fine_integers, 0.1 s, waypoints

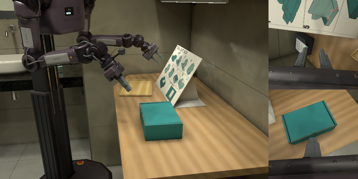R 498 -155 189, 61 10 -79, 17 -99 0, 0. L 439 521 158, 59 44 -67, -53 -42 -74, 30. Base. Camera 921 -1085 556, -37 86 -34, 92 38 -3
49753,-15472,18902,-29099,-2496,-10048,0,43890,52067,15798,-21207,10383,-4818,2994,0,0,0

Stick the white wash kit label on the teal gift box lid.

49795,-15529,18885,-29111,-2643,-10004,323,43781,57025,13483,-19750,9875,-5181,2994,3,50,-4
